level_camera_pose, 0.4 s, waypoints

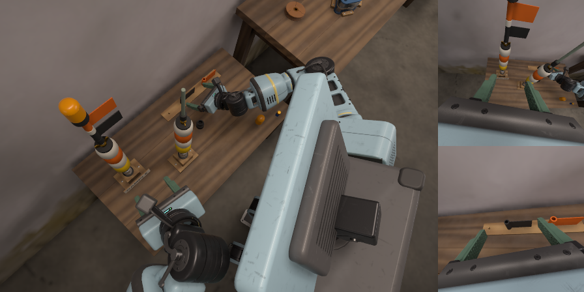R 37 975 543, -68 58 45, 55 0 83, 108. L -63 571 80, -43 71 56, 80 0 60, 60. Base. Camera 1698, 12 94 31, 99 -13 0
R509744386432558545555500583108 L484643270457571556580500560060 B500500500

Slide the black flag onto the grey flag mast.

R501758395440557556568500573108
